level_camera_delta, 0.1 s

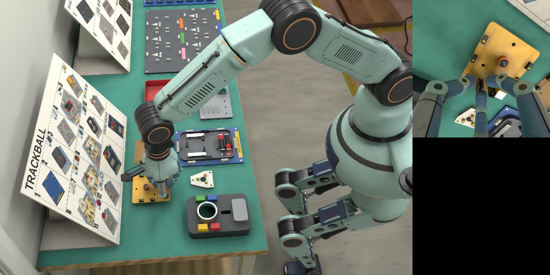R -106 937 599, 1 100 0, -7 0 100, 18, tips 0 -17 147, 14 8 146, -15 8 146. Base. Camera 972, 0 78 63, 100 -1 0

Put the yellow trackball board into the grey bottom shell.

R500500500500500500495t500506500i497498501m504498501 B500500500
